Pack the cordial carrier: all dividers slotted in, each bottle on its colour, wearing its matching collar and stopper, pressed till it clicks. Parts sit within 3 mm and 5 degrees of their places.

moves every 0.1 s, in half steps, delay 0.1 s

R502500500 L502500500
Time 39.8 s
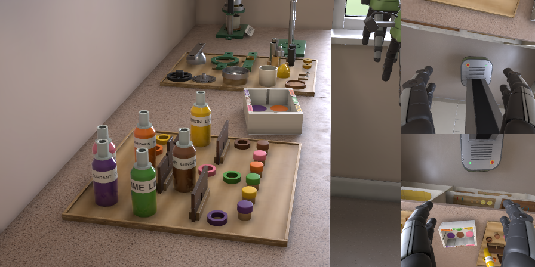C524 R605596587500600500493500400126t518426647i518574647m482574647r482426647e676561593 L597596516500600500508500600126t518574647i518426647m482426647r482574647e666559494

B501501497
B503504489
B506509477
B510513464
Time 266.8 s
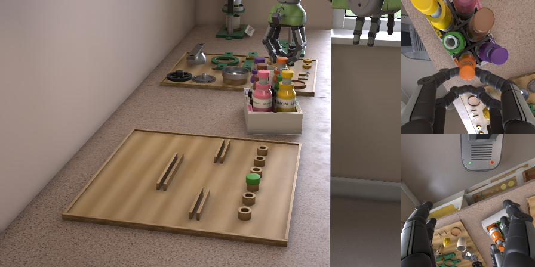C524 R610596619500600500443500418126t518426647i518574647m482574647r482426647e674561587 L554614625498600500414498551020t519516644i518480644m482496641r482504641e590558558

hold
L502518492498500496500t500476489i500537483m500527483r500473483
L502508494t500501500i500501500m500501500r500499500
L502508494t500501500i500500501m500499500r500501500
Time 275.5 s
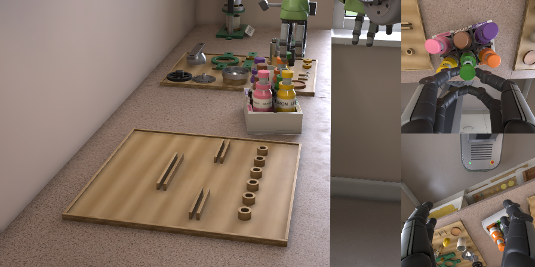C524 R610596619500600500443500418126t518426647i518574647m482574647r482426647e674561587 L556605605500600500527500596020t518517645i518480646m482495640r482504640e596558541

hold
L500506498500500498500
L498514500498500496500
L498522500
L500522498
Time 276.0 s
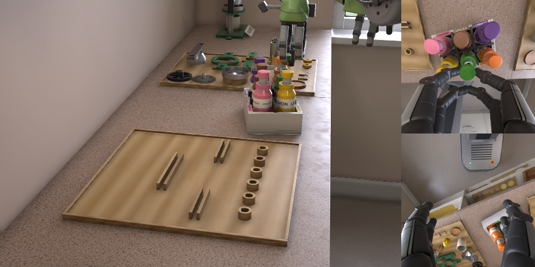C524 R610596619500600500443500418126t518426647i518574647m482574647r482426647e674561587 L556607605501600499527500596020t518517645i518480646m482495640r482504640e595559541

L502520498e502506496
L502518498t501458471i499558447e500502498
L502522496
L502526494
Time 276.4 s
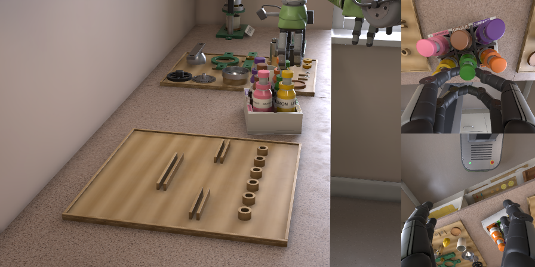C524 R610596619500600500443500418126t518426647i518574647m482574647r482426647e674561587 L556611606502600499527500596020t518517645i518480646m482495640r482504640e595560541

L502526496
L502532494
L500530492t500457469i500558451
L500530492
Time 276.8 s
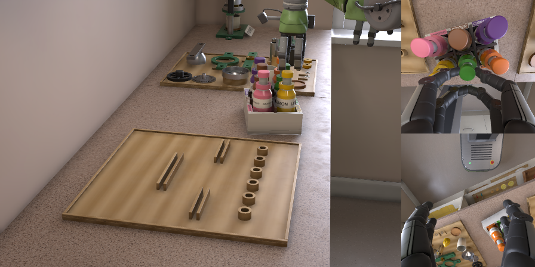C524 R610596619500600500443500418126t518426647i518574647m482574647r482426647e674561588 L556614606500600500527499596020t519516644i518480644m482495640r482504640e596561541

hold
L500528492
L500526492t499466480i500549468m500534474r500466474
L500518492t500487495i500520493m500513493r500486493
L500510494t500501500i500500501m500501500r500499500
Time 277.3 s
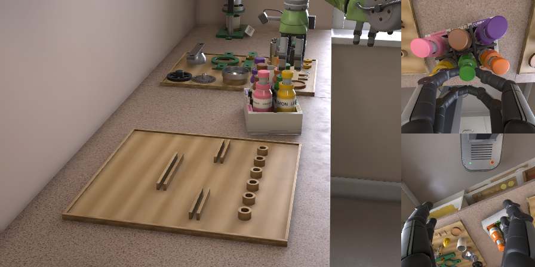C524 R610596619500600500443500418126t518426647i518574647m482574647r482426647e674561588 L556614606499600501527499596020t519516644i518480644m482495640r482504640e596561540

L500508494m500499500r500501500
Lt500501499i500499500r500501499
L500504496t500501499i500499499m500499499r500501499
L502496496t500501500
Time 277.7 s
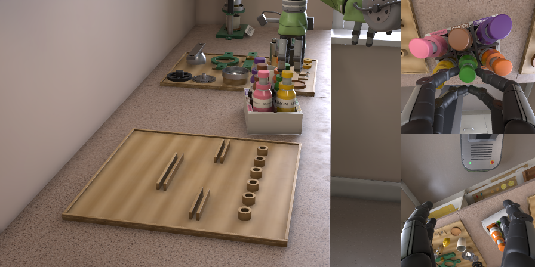C524 R609596620500600500443500418126t518426647i518574647m482574647r482426647e674561588 L556615605501600499527500596026t519520644i518478645m482493641r482507641e596561540

L502476496i500499500
L504458496
L510442495
L523438489i500502500
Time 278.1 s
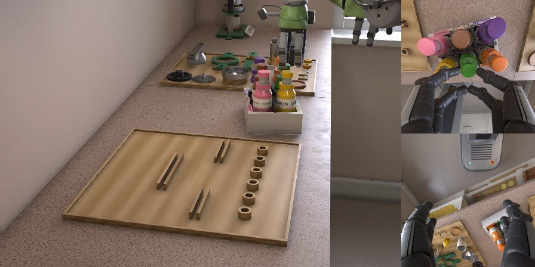C524 R610596619500600500443500418126t518426647i518574647m482574647r482426647e674561587 L557609605502600499527500596028t519521644i518477645m482492640r482507641e595560540

L551442479t500501501i500501501m500491503r500510503
L582454469500500502500t500502502i500500502m500488505r500513505
L601468462t500502502i500499502m500487505r500513505
L601478462500500502500t500502501i500499501r500509503
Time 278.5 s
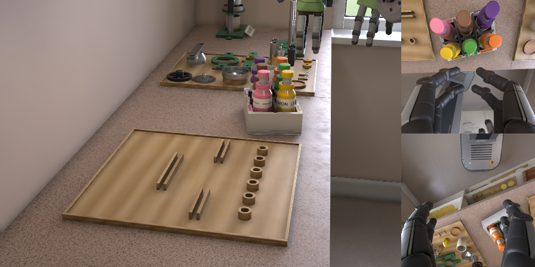C524 R610596619500600500443500418126t518426647i518574647m482574647r482426647e674561587 L568599601500600500527500596029t519522646i518477646m482483644r482517644e601556536

L580488469i500499500m500495501e534508462
L553494479m500497501e520508475
L527500490t500501500e509504489
L510500497r500501500e502500496
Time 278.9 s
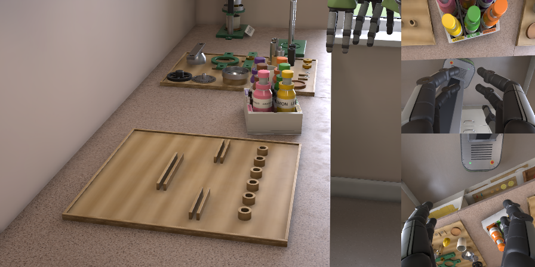C524 R610596619500600500443500418126t518426647i518574647m482574647r482426647e674561588 L583596596499600500527500596032t519524646i518476647m482476646r482523646e608557527

hold
hold
hold
hold
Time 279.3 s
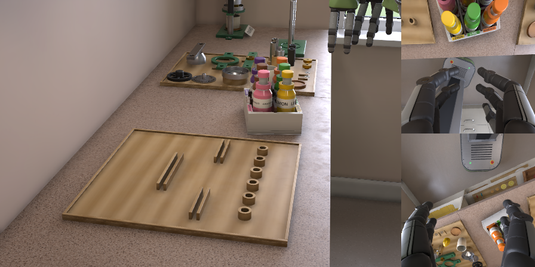C524 R610596619500600500443500418126t518426647i518574647m482574647r482426647e674561588 L583596596500600500527500596032t519524646i518476647m482476647r482524646e609557527

L502500496
hold
L502500498
hold
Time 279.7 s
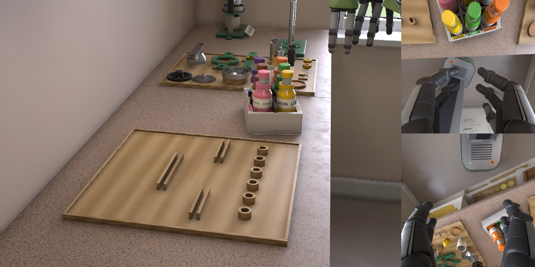C524 R610596619500600500443500418126t518426647i518574647m482574647r482426647e674561588 L583596595500600500527500596033t519524646i518476647m482476647r482524646e609557527

hold
hold
hold
hold
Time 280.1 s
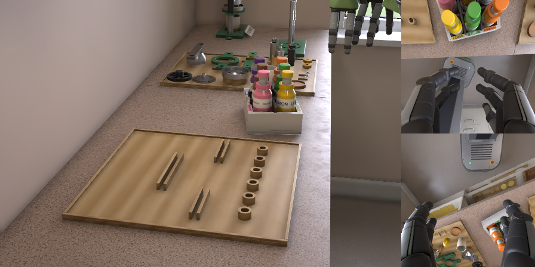C524 R610596619500600500443500418126t518426647i518574647m482574647r482426647e674561588 L583596596500600500527500596033t519524646i518476647m482476647r482524646e609557527

done
